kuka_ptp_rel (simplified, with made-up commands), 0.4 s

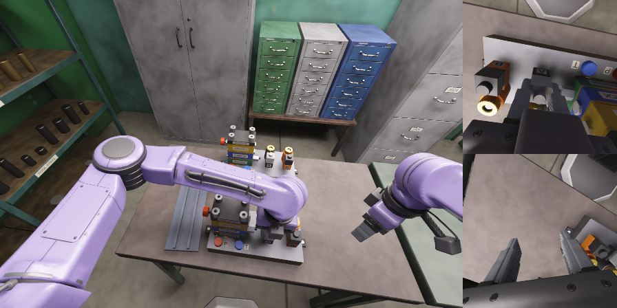R joints 169 96 18 138 -46 -124 54, 339 -316 191, 0 -1 -100, -59 81 -1, 60. L joints 90 5 81 104 -63 -98 -55, 341 -88 107, 1 -1 -100, 6 100 0, 29. Torso joints 795. Base. Camera 127 7 670, 67 5 -74, 8 -100 0

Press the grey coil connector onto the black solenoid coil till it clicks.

R: PTP_REL {A1 0.17, A2 -0.30, A3 -0.19, A4 -0.23, A5 0.02, A6 0.32, A7 -0.31}
L: PTP_REL {A1 -0.48, A2 -0.05, A3 -0.58, A4 -0.36, A5 -0.79, A6 0.67, A7 -0.49}
L: GRIP(0.0)
